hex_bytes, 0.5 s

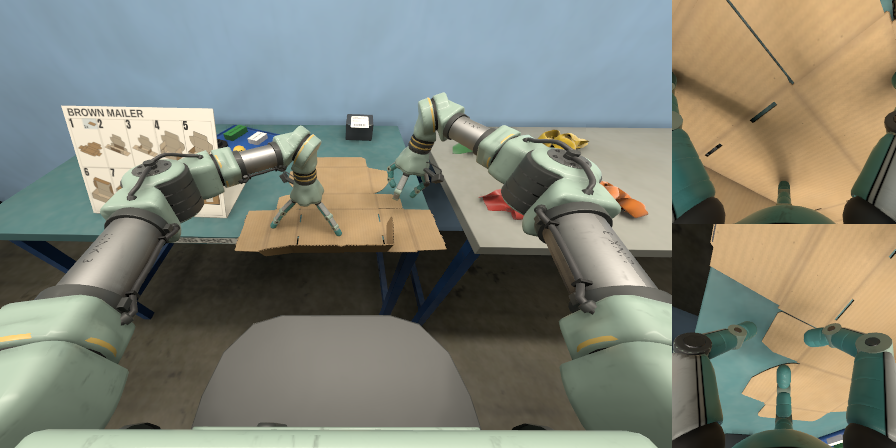R 198 448 546, -14 99 -1, -99 -14 -1, 55, tips 0 -42 144, 28 16 135, -28 16 134. L -80 498 481, 0 100 -1, 15 1 99, 142, tips 0 109 127, 95 -56 128, -96 -55 128. Base. Head 0 47. Camera 493, 0 73 68, 100 0 0

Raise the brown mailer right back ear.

80282597C800800800B098008477C07E97F27E58237F57E7800800800800800800000800800800800800800800800800800800800800800
